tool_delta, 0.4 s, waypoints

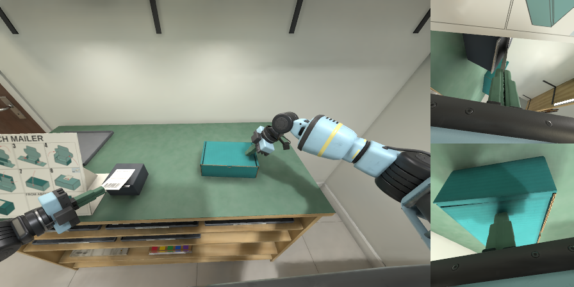R 149 446 466, -46 87 17, -4 17 -98, 0. L -390 436 268, 53 27 80, 0 -95 32, 0. Base. Head -4 40. Camera 1420, 0 64 77, 100 0 0

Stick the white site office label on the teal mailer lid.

R502501505500501500501 L490533465500500500501 E499500
